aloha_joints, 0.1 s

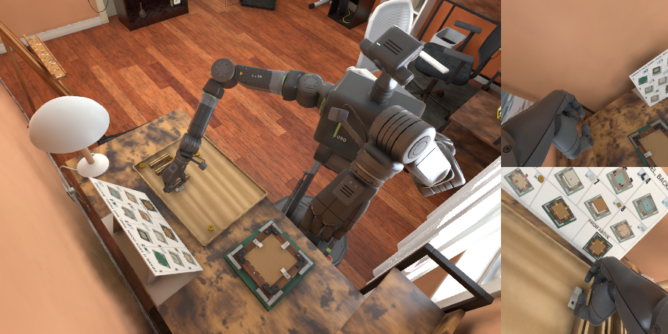R joints 74 77 -110 84 56 -21 48, 451 -533 30, 0 1 -100, 98 -21 0, 12, tips 18 28 107, 18 66 108, 7 44 74, -10 40 66, -22 39 60. L joints 121 -1 -56 33 65 -98 18, 581 34 620, 0 0 -100, -97 25 0, 6, tips 17 -32 106, 18 -62 108, 6 -43 74, -10 -41 66, -22 -39 59. Torso joints 319. Base. Camera 893 35 1145, -53 -27 -81, -56 82 8
[2.116, -0.013, -0.973, 0.571, 1.131, -1.712, 0.308, 0.06, 0.017, -0.032, 0.106, 0.018, -0.062, 0.108, 0.006, -0.043, 0.074, -0.010, -0.041, 0.066, -0.022, -0.039, 0.059, 1.296, 1.349, -1.915, 1.473, 0.970, -0.371, 0.844, 0.13, 0.018, 0.028, 0.107, 0.018, 0.066, 0.108, 0.007, 0.044, 0.074, -0.010, 0.040, 0.066, -0.022, 0.039, 0.060, 0.319, 0.000, 0.000, 0.000]

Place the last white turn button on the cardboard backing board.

[2.117, -0.013, -0.973, 0.572, 1.131, -1.713, 0.309, 0.06, 0.017, -0.032, 0.107, 0.017, -0.062, 0.108, 0.006, -0.043, 0.074, -0.010, -0.041, 0.066, -0.021, -0.039, 0.059, 1.249, 1.317, -1.912, 1.431, 0.937, -0.329, 0.884, 0.13, 0.018, 0.028, 0.107, 0.018, 0.067, 0.108, 0.007, 0.044, 0.074, -0.010, 0.040, 0.066, -0.021, 0.039, 0.060, 0.319, 0.000, 0.000, 0.000]
